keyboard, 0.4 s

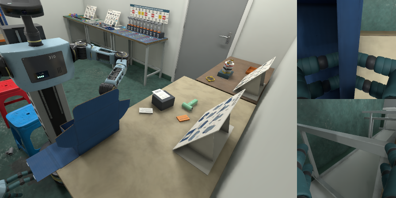R -481 734 318, 55 64 54, 46 -77 45, 112, tips 18 -66 131, 19 66 131, -19 66 131, -19 -66 131. L -179 644 653, 0 100 0, 66 0 75, 4, tips 19 10 106, 19 -9 105, -19 -9 105, -19 10 106. Base. Camera 1460, 4 58 81, 100 -7 0

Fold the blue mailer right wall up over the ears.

R> d4 r2 w4 L> x4
